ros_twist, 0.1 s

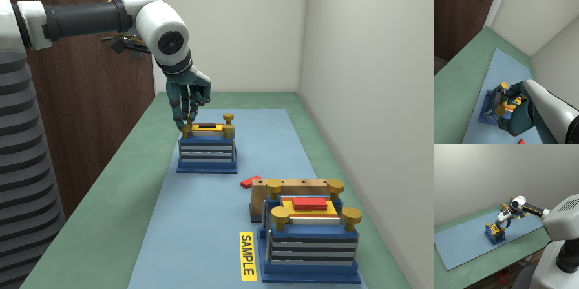R 421 -451 137, 0 0 -100, 72 70 0, 33, tips 15 23 124, 24 70 125, 6 71 125, -10 40 66, -21 39 60. Base. Camera 146 -1115 398, 43 80 -41, 88 -48 -1

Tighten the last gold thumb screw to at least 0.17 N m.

twist: {linear: {x: -0.001, y: 0.005, z: -0.018}, angular: {x: 0.00, y: 0.00, z: 0.00}}
gripper: {position: 0.033}
thumb: {thumb_x: 0.000, thumb_y: 0.000, thumb_z: 0.000}
index: {index_x: 0.000, index_y: 0.000, index_z: 0.000}
middle: {middle_x: 0.000, middle_y: 0.000, middle_z: 0.000}
ring: {ring_x: 0.000, ring_y: 0.000, ring_z: 0.000}
little: {little_x: 0.000, little_y: 0.000, little_z: 0.000}
cmd_vel: {linear: {x: 0.000, y: 0.000}, angular: {z: 0.00}}
